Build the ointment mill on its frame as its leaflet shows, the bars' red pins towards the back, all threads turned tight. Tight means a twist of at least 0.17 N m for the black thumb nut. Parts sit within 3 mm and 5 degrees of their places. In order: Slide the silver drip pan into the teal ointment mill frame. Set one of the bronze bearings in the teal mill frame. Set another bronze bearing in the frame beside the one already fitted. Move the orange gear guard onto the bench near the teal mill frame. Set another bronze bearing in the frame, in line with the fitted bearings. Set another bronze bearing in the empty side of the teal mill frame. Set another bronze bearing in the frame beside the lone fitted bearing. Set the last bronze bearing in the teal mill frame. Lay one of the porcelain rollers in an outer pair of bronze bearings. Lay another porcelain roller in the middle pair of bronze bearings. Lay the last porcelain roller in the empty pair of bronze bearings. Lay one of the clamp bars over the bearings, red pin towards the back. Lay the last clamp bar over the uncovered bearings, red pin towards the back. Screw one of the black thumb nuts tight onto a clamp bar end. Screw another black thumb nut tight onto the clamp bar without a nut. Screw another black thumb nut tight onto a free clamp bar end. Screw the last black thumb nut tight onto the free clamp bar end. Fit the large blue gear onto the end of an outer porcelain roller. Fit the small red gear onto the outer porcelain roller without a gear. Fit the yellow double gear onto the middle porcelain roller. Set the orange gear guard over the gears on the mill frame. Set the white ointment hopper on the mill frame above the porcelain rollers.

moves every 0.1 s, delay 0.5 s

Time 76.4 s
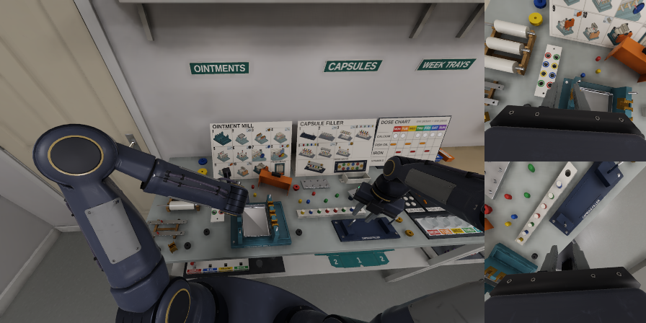C544 R605637321500600500576500435030e586540256 L491644345490583556599500517030e436547302

hold
hold
hold
hold
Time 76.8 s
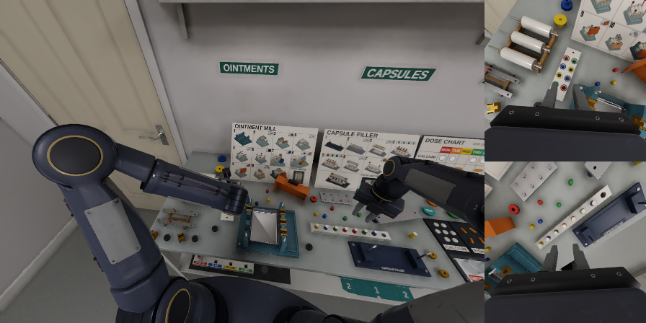C544 R605637321500600499576500435030e586540256 L490644345490583556599500517030e435547300

L498500499500500500503
L491501497498502500500
L480502494496504499500
L464504490492506499500
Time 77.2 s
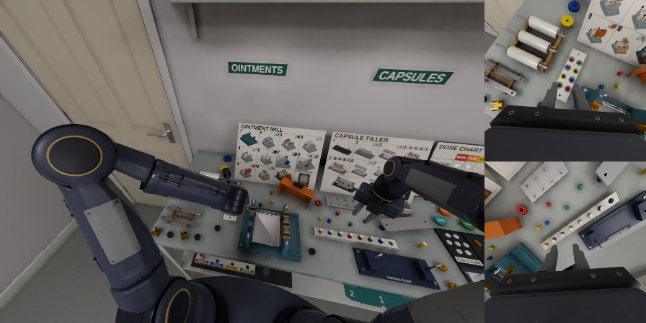C544 R605637321500600500576500435030e586540255 L490644345491582556599500517030e436547301

L451506486489508499500
L448507485488509499500
L450507486489509499500
L453506487490509500500
